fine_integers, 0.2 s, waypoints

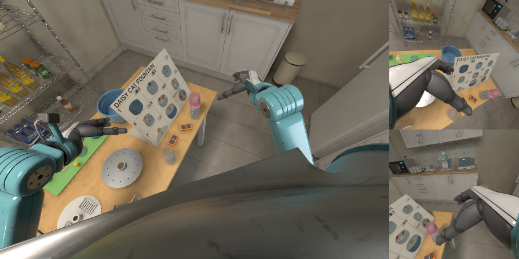R 419 -256 352, 59 45 -68, 62 -78 2, 96, tips 15 -12 123, 21 106 124, 4 106 125. L 383 140 346, 30 -79 -54, -73 -56 41, 96, tips 15 12 123, 21 -106 124, 4 -106 125. Base. Head -18 61. Camera 87 -21 736, 47 -15 -87, -31 -95 0
41882,-25602,35207,-25169,-8871,-11152,9600,1502,-1199,12308,2122,10562,12426,404,10632,12533,38321,13979,34552,21193,-7750,8180,9600,1515,1193,12311,2122,-10562,12426,408,-10615,12531,0,0,0,-3168,10590

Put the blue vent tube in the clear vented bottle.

41979,-25635,32807,-25178,-8864,-11161,9600,1500,-1198,12309,2123,10560,12426,403,10630,12534,38419,13948,32153,21191,-7744,8198,9600,1513,1192,12311,2122,-10561,12426,408,-10614,12531,-2,-14,4,-3168,10592
